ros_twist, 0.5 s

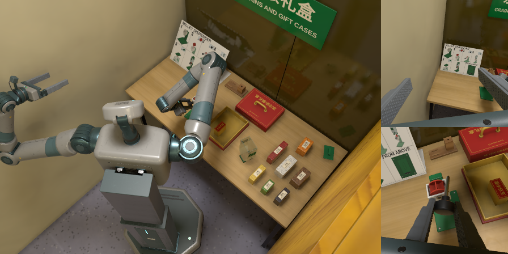R 522 -157 221, 54 -42 -73, -79 -54 -28, 36. L 335 438 623, 81 -45 -37, -39 -89 24, 128. Base. Camera -546 -375 1848, 49 10 -87, 13 -99 -4

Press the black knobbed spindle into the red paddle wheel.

right_twist: {linear: {x: -0.023, y: 0.040, z: -0.100}, angular: {x: -0.33, y: 0.27, z: 0.49}}
right_gripper: {position: 0.024}
left_twist: {linear: {x: 0.000, y: 0.000, z: 0.000}, angular: {x: 0.00, y: 0.00, z: 0.00}}
left_gripper: {position: 0.128}
cmd_vel: {linear: {x: 0.000, y: 0.000}, angular: {z: 0.000}}
